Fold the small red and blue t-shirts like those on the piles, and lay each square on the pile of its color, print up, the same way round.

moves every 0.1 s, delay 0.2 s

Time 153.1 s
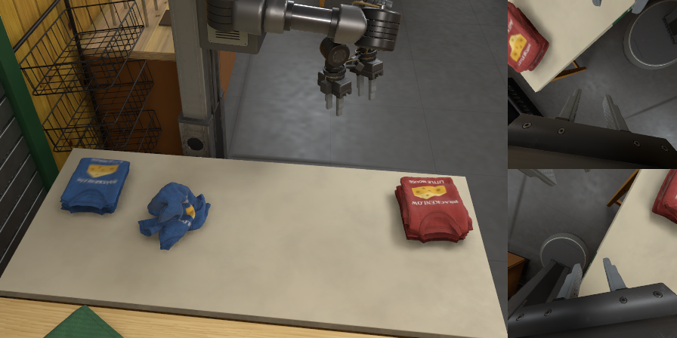C543 R570749580509599495552491415039e578651531 L599749597511597476450526583041e613662666

B500500441
R499499499500501500500 L498500499 B500500436
B500500431
B500500428
B500500426
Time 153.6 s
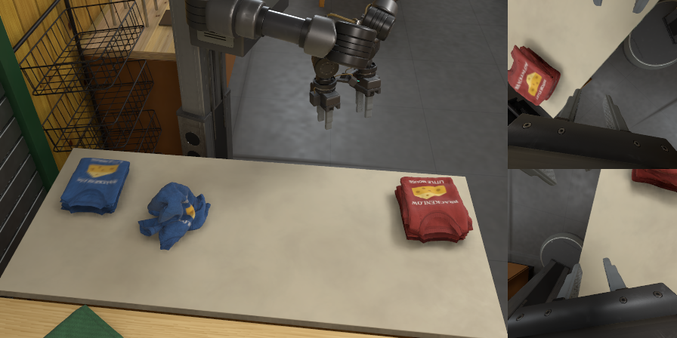C543 R558749562508599493531491405039e554650511 L591749572505597475470526592041e620662635

R499500500 B500500423
L499499500 B500500420
B500500419
L499499500500501500500 B500500416
B500500416
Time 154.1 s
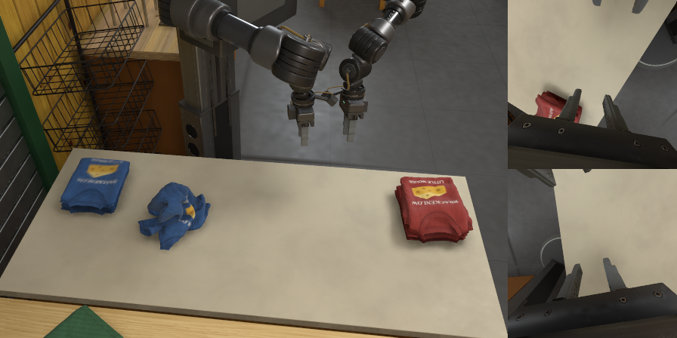C543 R538749543505599492502491400039e519650496 L573749544497597474498526597041e618662594

L500500500 B500500417
B500500417
B500500417
B500500419
B500500421
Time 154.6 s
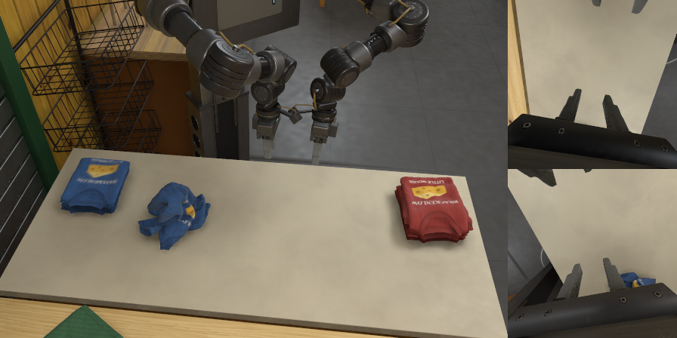C543 R511749531502599490470491405039e478651492 L544749520489597477529526592041e603662554

B500500424
B500500427
B500500432
B500500436
B500500439
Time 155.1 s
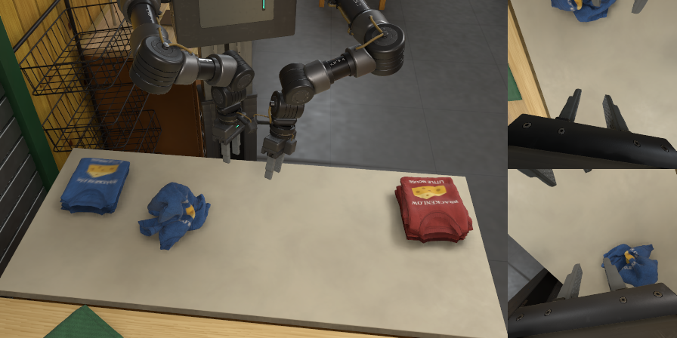C543 R484749527500599490444492418039e442651500 L512749507483597481555525580041e580662524

B500499444
B500499450
R501500500 L501500500 B500499456
B500499461
L502500501500499500500 B500499467
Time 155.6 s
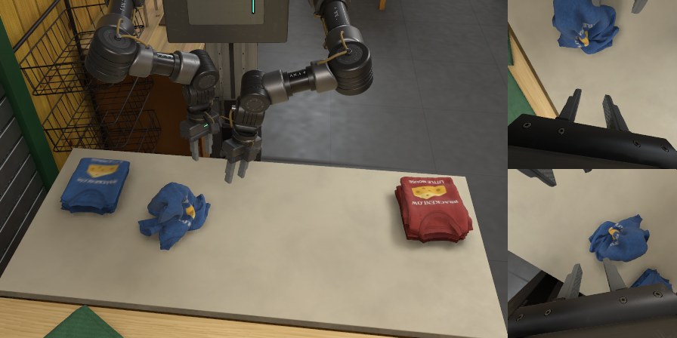C543 R464749530498599490427492432039e418651512 L487749504479597485571525566041e558662507

B500499473
B499499480
B499499487
R501500501500499500500 L501499500 B500499494
R502500500
